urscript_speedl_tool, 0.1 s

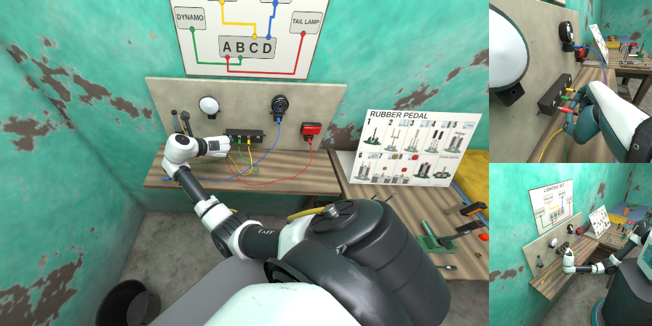R -71 519 542, 9 72 69, 99 -13 1, 1, tips 18 34 107, 19 55 108, 7 45 63, -10 43 56, -22 42 51. Base. Head -41 48. Camera 639, 2 76 64, 100 -3 0

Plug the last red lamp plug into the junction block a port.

speedl(in_tool([-0.079, 0.040, 0.047, -0.36, -0.72, -0.03]), a=5)
rq_move(254)
set_thumb([0.000, 0.000, 0.000])
set_index([0.000, 0.000, 0.000])
set_middle([0.000, 0.000, 0.000])
set_ring([0.000, 0.000, 0.000])
set_little([0.000, 0.000, 0.000])
set_base([0.000, 0.000, 0.00])
set_head([0.00, 0.00])
